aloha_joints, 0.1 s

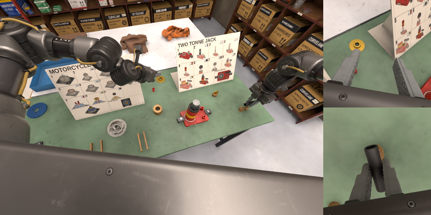R joints 86 48 -111 72 -67 4 3, 555 -467 69, 0 0 -100, -92 -39 0, 18. L joints 90 33 -100 125 -48 -53 -43, 570 95 244, 73 -35 -59, -44 -90 0, 54. Torso joints 740. Base. Camera 117 7 670, 51 5 -86, 11 -99 0
[1.566, 0.576, -1.747, 2.177, -0.844, -0.917, -0.749, 0.49, 1.500, 0.832, -1.935, 1.262, -1.162, 0.076, 0.057, 0.17, 0.740, 0.000, 0.000, 0.000]

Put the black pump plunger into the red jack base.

[1.566, 0.577, -1.747, 2.178, -0.844, -0.918, -0.748, 0.49, 1.514, 0.836, -1.932, 1.271, -1.177, 0.078, 0.060, 0.00, 0.740, 0.000, 0.000, 0.000]
